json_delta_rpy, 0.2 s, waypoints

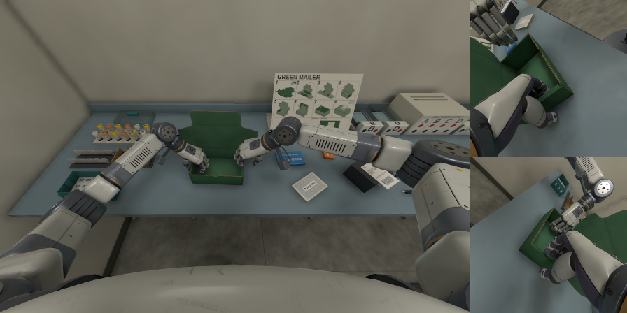R 509 -54 102, 18 0 -98, 0 100 0, 32, tips 14 23 124, 21 70 125, 4 70 125, -12 71 122, -27 73 109. L 530 177 26, 1 13 -99, 8 99 13, 34, tips 15 -22 124, 20 -71 125, 4 -71 125, -13 -71 121, -27 -71 109. Base. Head 0 52. Camera 125 0 637, 62 0 -79, 0 -100 0

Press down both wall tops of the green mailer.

{"right": {"position": {"x": -0.3, "y": 0.0, "z": -0.5}, "rotation": {"roll": -0.1, "pitch": 0.0, "yaw": 0.0}, "thumb": {"thumb_x": 0.1, "thumb_y": -0.2, "thumb_z": 0.0}, "index": {"index_x": -0.1, "index_y": -0.4, "index_z": 0.0}, "ring": {"ring_x": 0.0, "ring_y": -0.1, "ring_z": 0.0}, "little": {"little_x": -0.1, "little_y": 0.1, "little_z": 0.0}}, "left": {"position": {"x": -2.2, "y": 0.6, "z": 9.9}, "rotation": {"roll": -5.1, "pitch": -2.9, "yaw": 2.6}, "thumb": {"thumb_x": 0.0, "thumb_y": -1.0, "thumb_z": 0.0}, "index": {"index_x": 0.0, "index_y": -0.1, "index_z": 0.0}, "middle": {"middle_x": 0.0, "middle_y": -0.9, "middle_z": -0.1}, "ring": {"ring_x": 0.1, "ring_y": 0.4, "ring_z": -0.1}, "little": {"little_x": -0.1, "little_y": -2.3, "little_z": 0.2}}, "head": {"pan": -0.1, "tilt": 0.0}}
